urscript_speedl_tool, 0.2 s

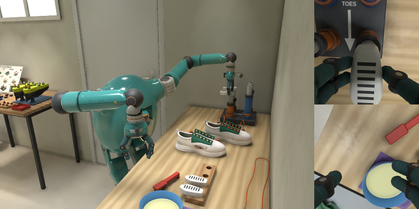R -91 505 868, 1 100 1, 98 -1 19, 64, tips 0 -41 146, 12 40 147, -12 40 147. L 481 493 1657, 3 100 3, -42 4 -91, 34, tips 0 26 145, 12 -24 147, -12 -26 147. Base. Camera 710, -1 32 95, 100 3 0

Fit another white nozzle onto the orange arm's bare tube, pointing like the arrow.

speedl(in_tool([0.000, 0.000, 0.000, 0.00, 0.00, 0.00]), a=5) # right
rq_move(124) # right
set_thumb([0.000, 0.000, 0.000]) # right
set_index([0.000, 0.000, 0.000]) # right
set_middle([0.000, 0.000, 0.000]) # right
speedl(in_tool([0.000, 0.000, 0.000, 0.00, 0.00, 0.00]), a=5) # left
rq_move(217) # left
set_thumb([0.000, 0.056, 0.017]) # left
set_index([0.000, -0.034, 0.007]) # left
set_middle([0.000, -0.045, 0.011]) # left
set_base([0.000, 0.000, 0.00])
